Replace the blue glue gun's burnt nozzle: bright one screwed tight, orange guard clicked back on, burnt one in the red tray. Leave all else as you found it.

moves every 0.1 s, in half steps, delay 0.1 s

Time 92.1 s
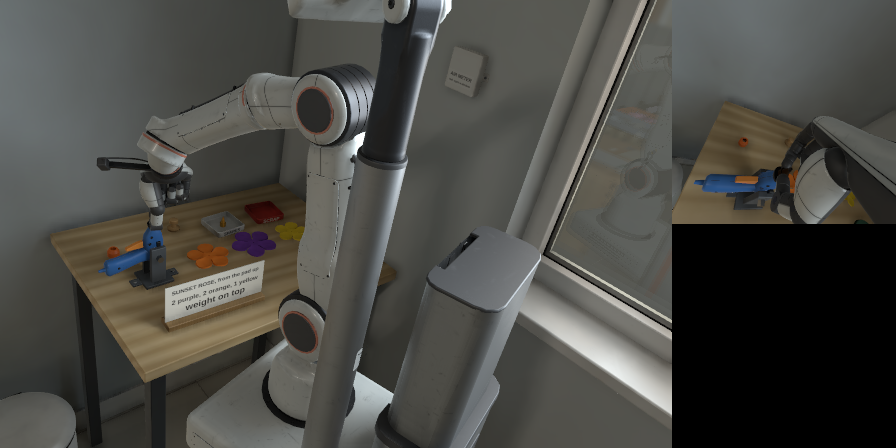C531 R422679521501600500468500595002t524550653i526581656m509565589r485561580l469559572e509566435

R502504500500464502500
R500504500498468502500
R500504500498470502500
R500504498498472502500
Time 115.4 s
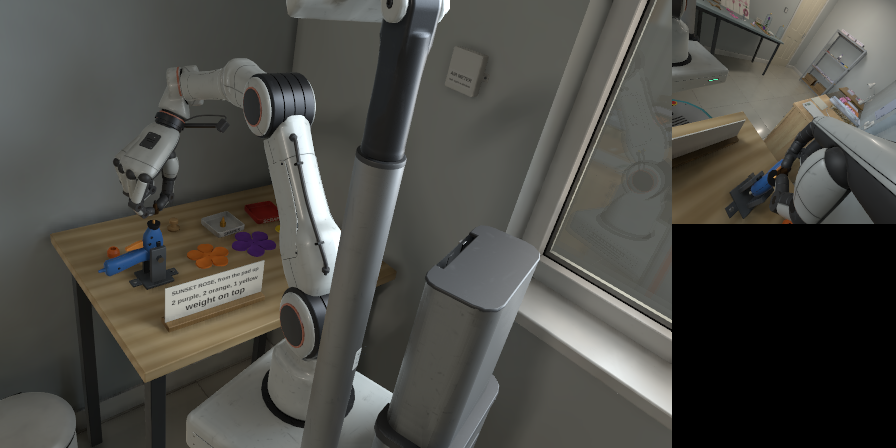C531 R421672522500600500456499410002t525550654i526581656m509564589r486561580l469559572e487583472

R524494535500530502500t501507497
R528500539500534502500i501493496
R528504539500534500500
R528506537502534500500t501506498
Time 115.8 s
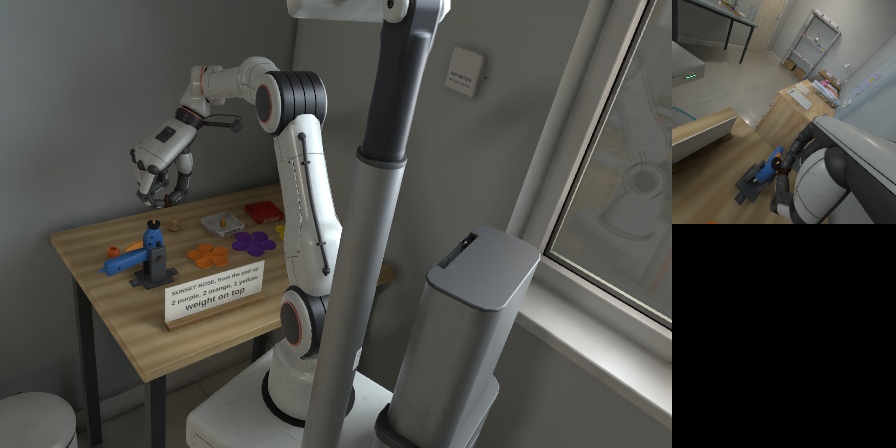C531 R427672530499600499436499423002t525550654i526581656m509564589r486561580l469559572e492581472

R526506537502534500500
R528506539502536500500
R528508539502536500500
R528508537502534500500
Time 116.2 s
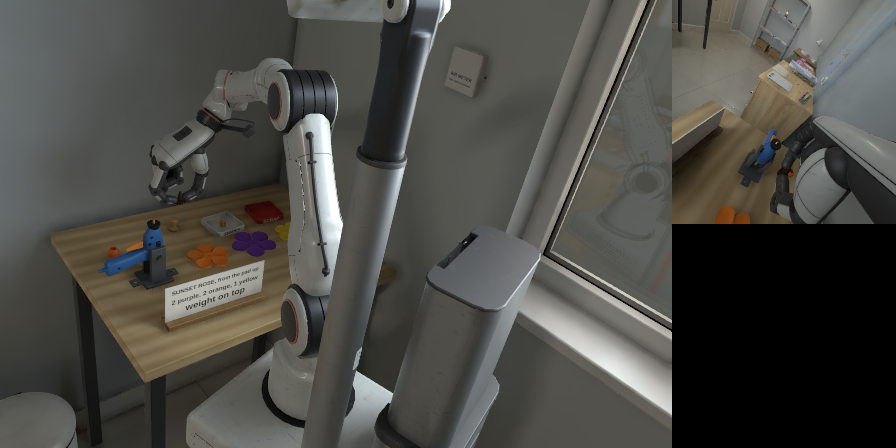C531 R432674539500600499418499443002t525549654i526581656m509564589r486561580l469559572e496580473

R526510537502534500500i501494497
R526510537502534500500
R528510539502536500500
R526510537502534500500
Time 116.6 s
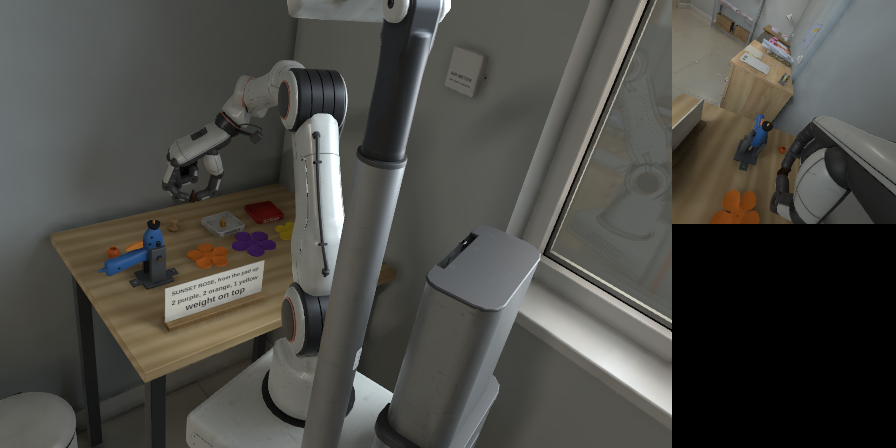C531 R438676548499600498406499467002t525549654i526581656m509564589r486561580l469559572e500579473

R526510537502534500500
R526512537504534501500
R526512537504536501500
R526512537502536498500
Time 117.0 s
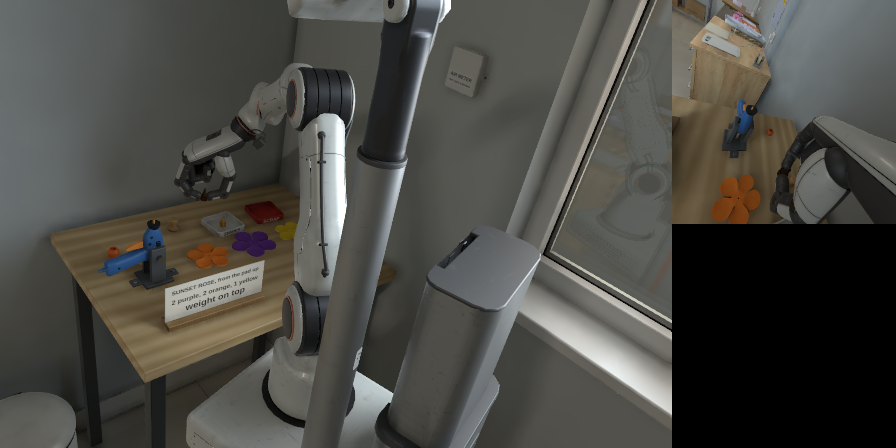C531 R444679557499600499400499493002t525549654i526581656m509564589r486561580l469559572e503578473

R526512537502534498500
R524514537502534500500
R526514537502536500500
R526514537502534498500
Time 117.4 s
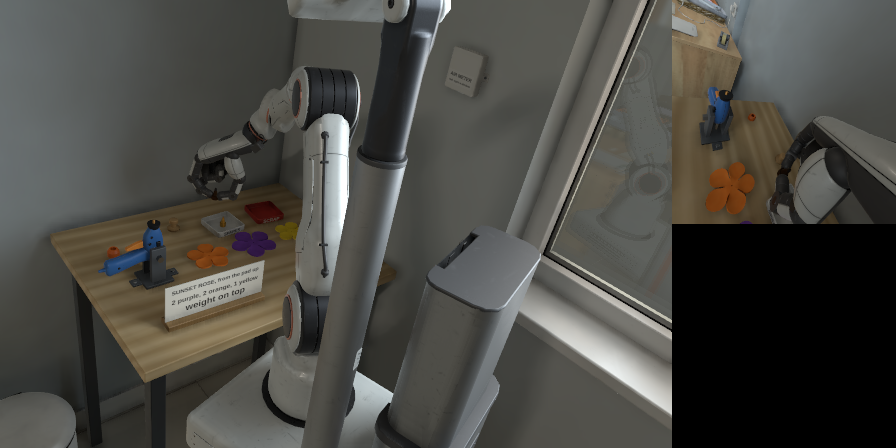C531 R450683565499600498402499521002t525549654i526581656m509564589r486561580l469559572e506578472

R524512537504534499500
R524514537502536498500
R526514537502534498500
R524514537502534498500
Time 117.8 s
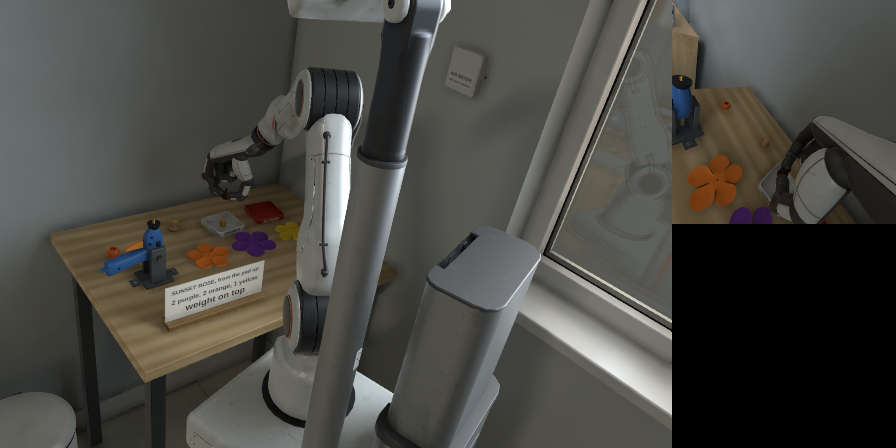C531 R454686573499600498410500543002t525549654i526581656m509564589r486561580l469559572e507578473

R524514537502534498500
R524516537502536498500
R524516537504536499500
R524514537504534499500
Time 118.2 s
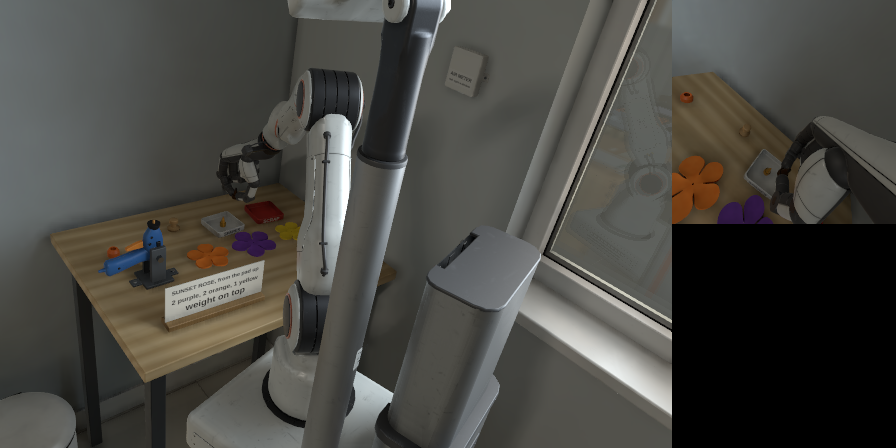C531 R461690583499600498427500568002t525549654i526581656m509564589r486561580l469559572e507579474

R522514534502534498500
R524518537500536498500
R524518537502534498500
R524516537502534498500
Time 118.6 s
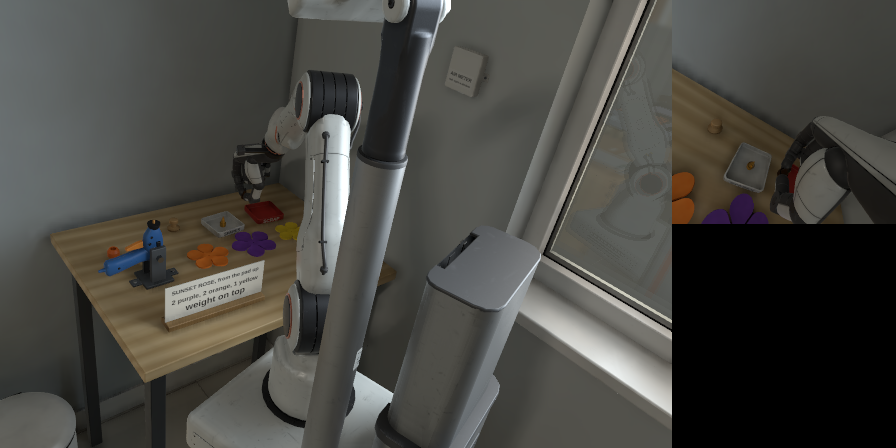C531 R466694591498600498448501585002t525549654i526581656m509564589r486561580l469559572e507580477

R522516534503536496500
R522518534503536496500
R522518536502534498500
R522520536500534498500
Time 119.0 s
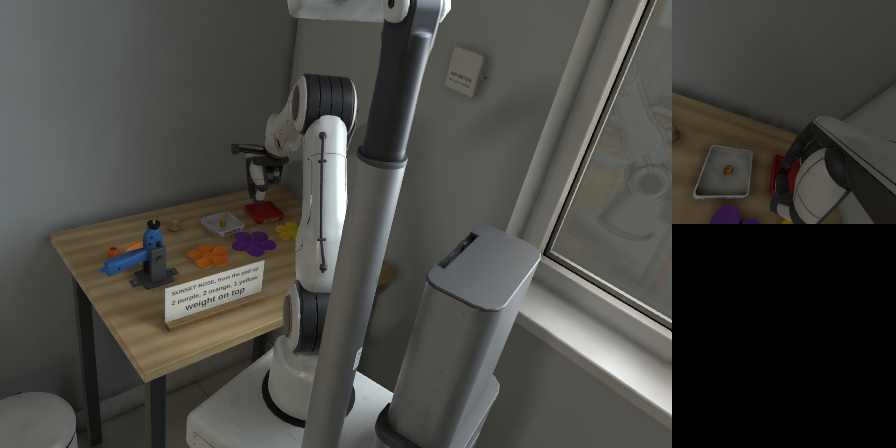C531 R472698599498600499472501596002t525549654i526581656m509564589r486561580l469559572e506583480

R522520534501534496500
R522520534503534496500
R522522534503536496500
R519526530503534496500
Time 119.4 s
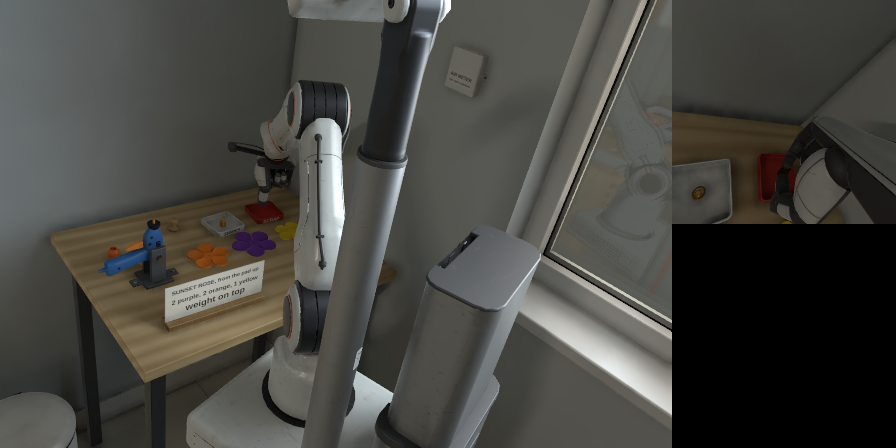C531 R476702606498600499495501600002t525549654i526581656m509564589r486561580l469559572e504588486

R516526523503528496500
R510524514503518496500
R503520505503510496500
R498510500
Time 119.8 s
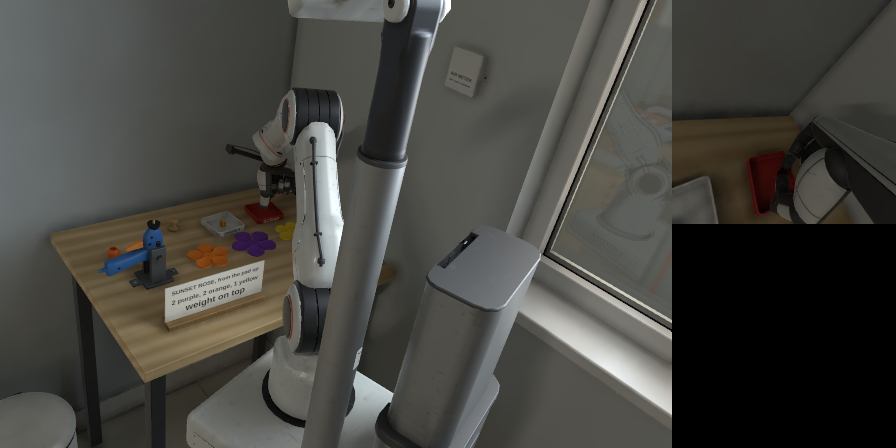C531 R480709612498600499517501599002t525549654i526581656m509564589r486561580l469559572e501593491

hold
hold
R501498496500500500500
hold
hold
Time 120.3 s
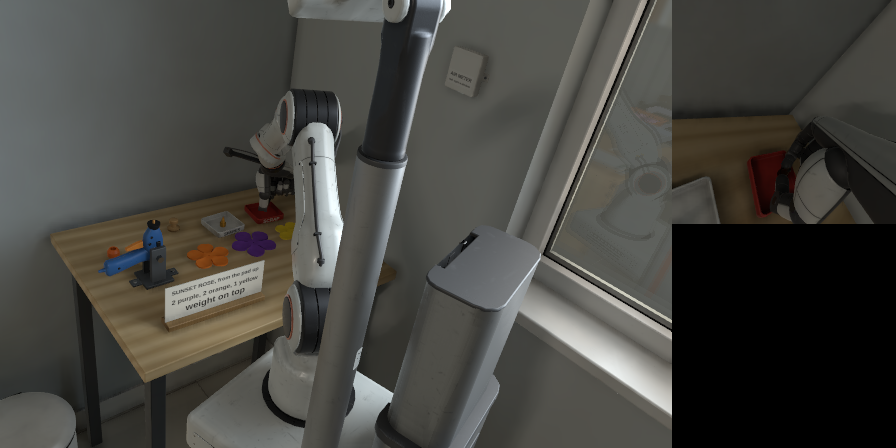C531 R479710612499600500518500598002t525549654i526581656m509564589r486561580l469559572e500594492

hold
hold
hold
R501496496
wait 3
R500508500
R500520500
R500524500
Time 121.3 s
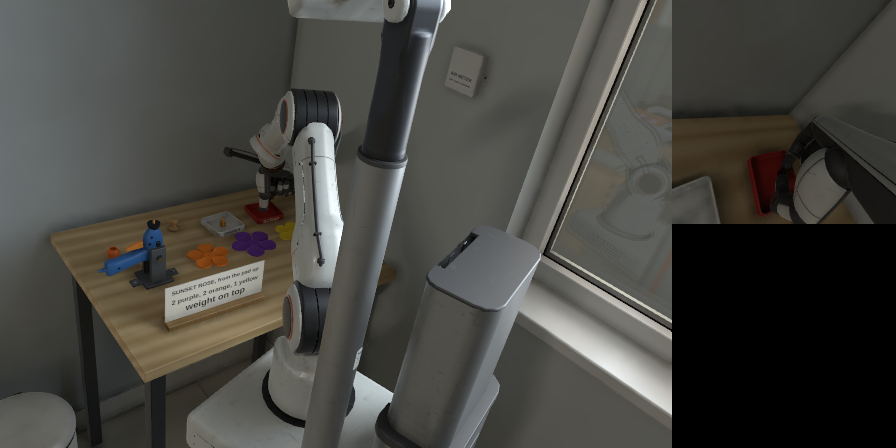C531 R479711612499600500518500598002t525549654i526581656m509564589r486561580l469559572e500594492

R500518500
R500512500
R500510498
hold
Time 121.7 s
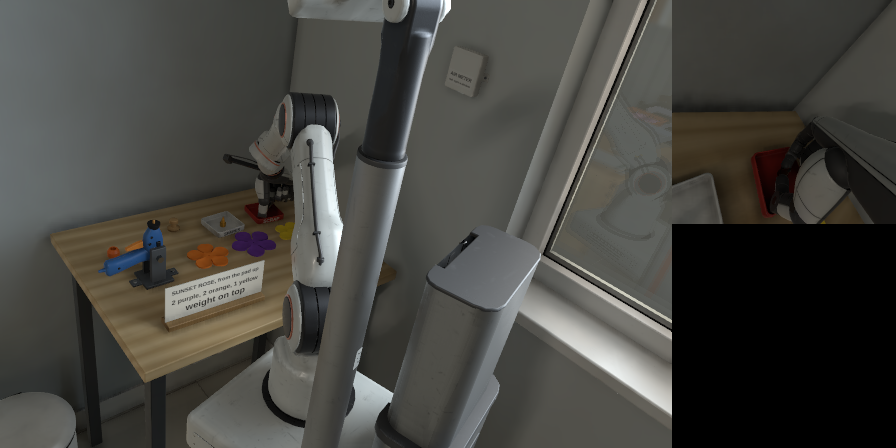C531 R479716612499600500518501598002t525549654i526581656m509564589r486561580l469559572e500596494

R501500496
hold
hold
Rt500505498i501495498
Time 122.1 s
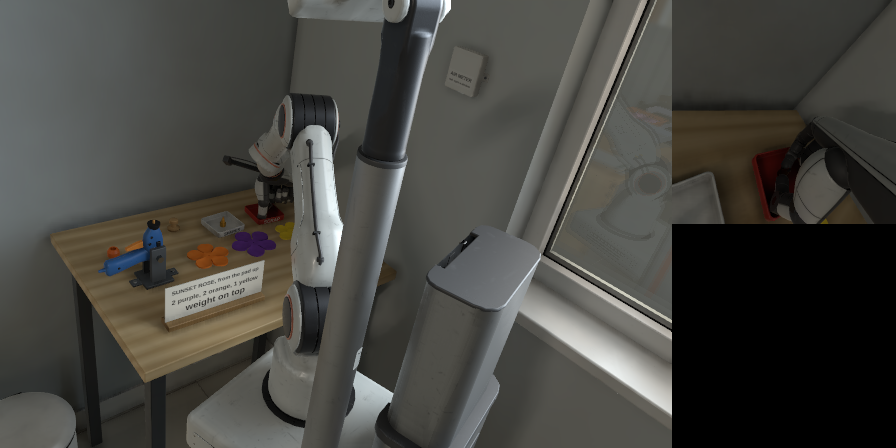C531 R479717612499600500518501598002t525549654i526581656m509564589r486561580l469559572e500597494

Rt500502499i500498499
Rt500499500i500501500
Rt500499500i500501500
Rt500498500i500502500
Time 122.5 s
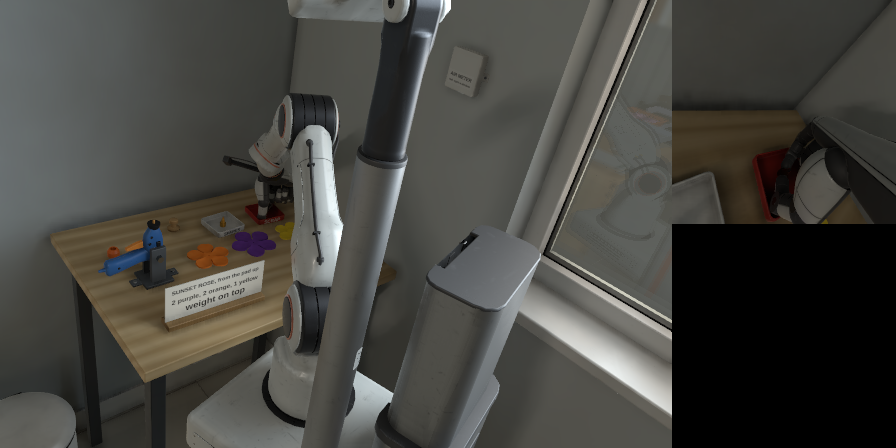C531 R479717612499600500518500598004t525548655i526582657m509564589r486561580l469559572e500597494

Rt501497500i500502500
Rt500494500i499507499m500499503r500499502l500499502
Rt500492500i499510499m500499508r500500505
Rt499492501i498510500m500499508r500497508l501497507
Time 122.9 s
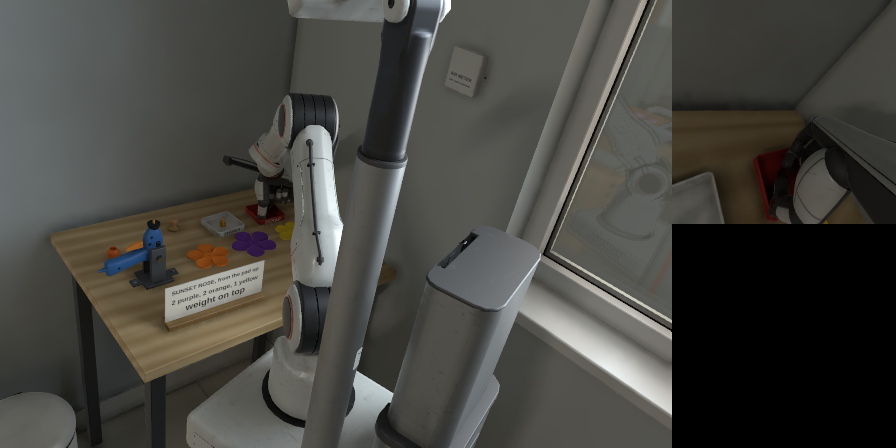C531 R479717612499600500518500598009t525545654i525586655m509563590r486561581l469559573e500597494

Ri498509501m500500509r500498504l501498504
Rt499495501i499506502m500500508r500496506l501498507
Rm500499507r500497505l501499506
Rr500499506
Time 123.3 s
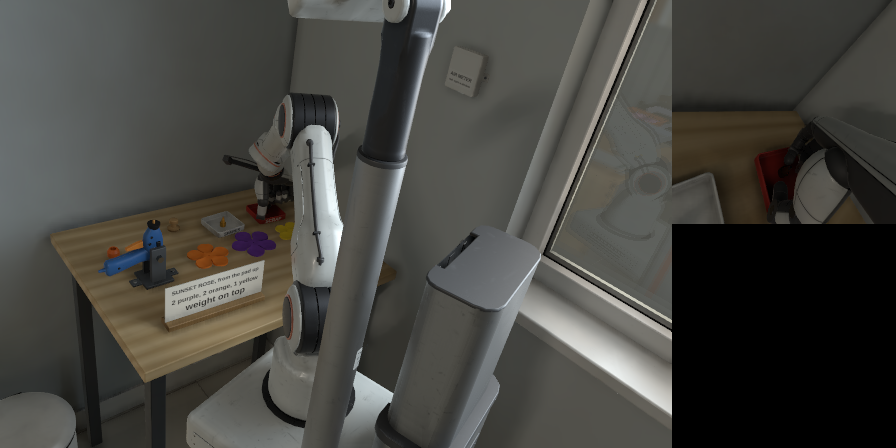C531 R479716612499600500518500598019t524538655i524594656m509562602r486557589l469556580e500597494

Rt500502500i499501501m500500503l500500503
R500502498t500505499i500499500m500500501l500500501
R500498498t501508498i501496498m500500497r500501498l500500498
R502494498t501509497i501493497m500499495r500500496l501501496
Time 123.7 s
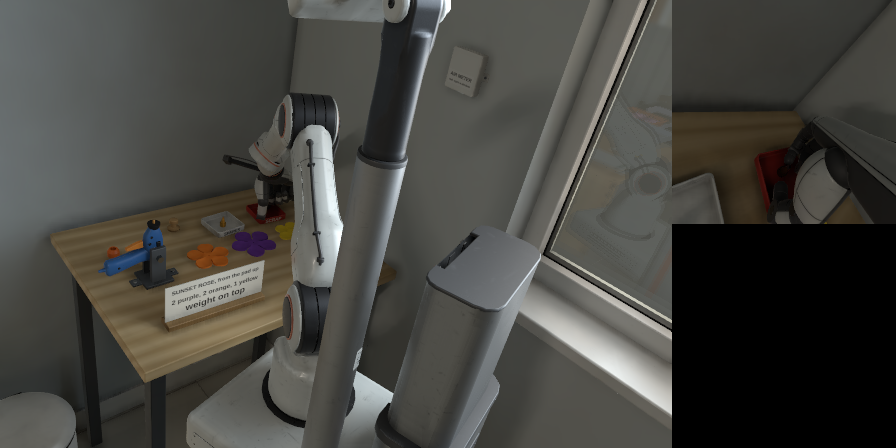C531 R479716612499600500518500598018t524539655i524594656m509562605r486557593l469556584e500596494

R502480498t501507498r500500496
R500466498m500500495r500500496l501501496
R499454496500492500500t500502500i500498500m500500495r500500496l501501497
R497450493500484500500t499493503i499504503m499502505r500500503l500499502
